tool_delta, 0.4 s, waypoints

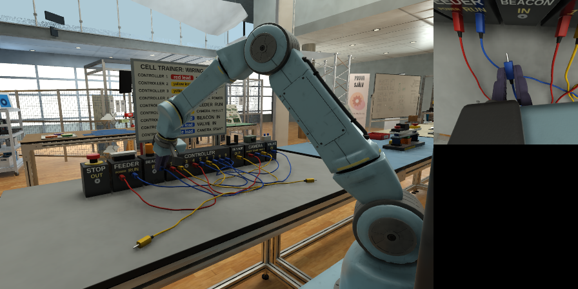R -192 201 777, -35 89 29, 65 1 76, 13. Base. Camera 293, 0 17 99, 100 1 0

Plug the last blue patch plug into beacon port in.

R515518539487500524487
